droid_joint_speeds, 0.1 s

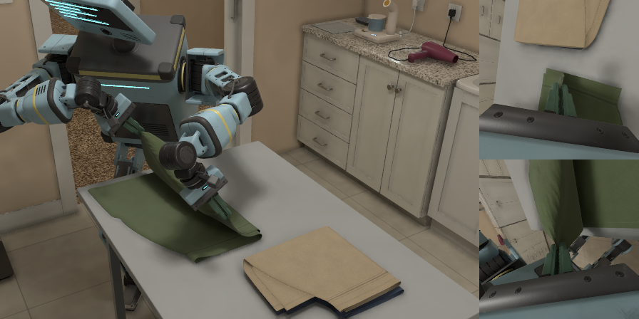R joints 113 16 -72 112 113 -72 54, 315 87 977, -44 52 -73, 47 -56 -68, 4. L joints 135 34 -114 66 -97 103 -115, 614 404 907, -14 54 -83, 56 -65 -51, 5. Torso joints 343. Base. Camera 1803 597 1723, -87 -11 -48, -14 99 2

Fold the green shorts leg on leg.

[-0.11, 0.23, -0.13, -0.08, 0.15, 0.06, -0.46, 0.95, -0.08, -0.20, -0.04, -0.21, -0.03, 0.03, -0.06, 1.00, -0.022, 0.000, 0.000, 0.00]
